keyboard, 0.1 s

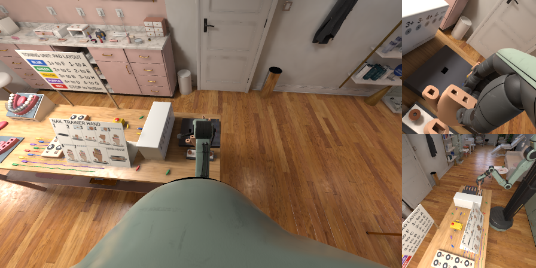R -16 675 455, -1 100 0, -3 0 100, 21, tips 20 36 148, 31 76 149, 9 76 149, -14 51 68. Base. Head -6 55. Camera 1722, 0 82 57, 100 0 0

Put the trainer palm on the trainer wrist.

> d2 f2 s5 e3 x15
